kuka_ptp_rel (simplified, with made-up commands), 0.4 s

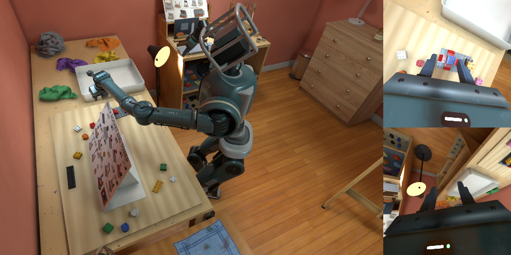R joints 118 106 -84 138 -91 97 -135, 309 -413 288, 47 -12 -88, 25 97 0, 50. L joints 85 5 -75 41 -98 65 -7, 689 4 177, 35 -37 -86, -67 -74 4, 50. Torso joints 382. Base. Camera 73 971 1037, 8 -70 -71, -98 -18 7

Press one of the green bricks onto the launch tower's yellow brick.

L: PTP_REL {A1 4.00, A2 4.63, A3 1.13, A4 -6.25, A5 3.22, A6 8.63, A7 -7.72}
